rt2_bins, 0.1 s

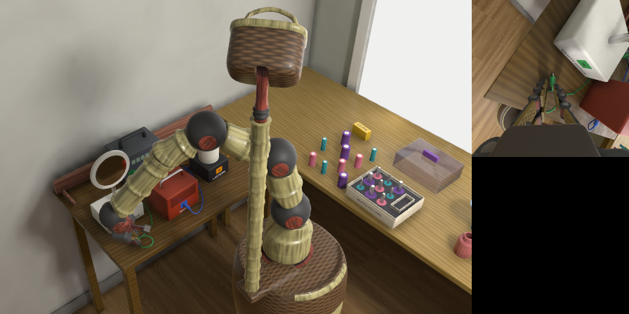R 388 389 807, 32 -32 -89, 65 -61 45, 14. Base. Camera -783 827 2221, 61 -45 -65, -58 -81 2

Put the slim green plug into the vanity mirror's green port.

0 129 127 128 128 128 128 228 128 128 128
